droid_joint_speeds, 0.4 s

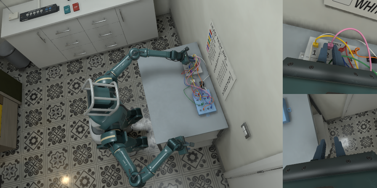R joints 124 66 -109 100 -88 78 33, 520 -357 167, 43 1 -90, 0 -100 -1, 25. L joints 100 35 -117 54 -93 31 30, 762 327 73, 77 -1 -64, 0 -100 1, 15. Torso joints 249. Base. Camera 405 -599 1699, -7 41 -91, 97 -19 -16

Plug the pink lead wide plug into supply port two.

[0.00, 0.00, 0.00, 0.00, 0.00, 0.00, 0.00, 0.77, -0.02, -0.02, 0.01, -0.04, 0.02, -0.01, -0.03, 1.00, 0.000, 0.000, 0.000, 0.000]
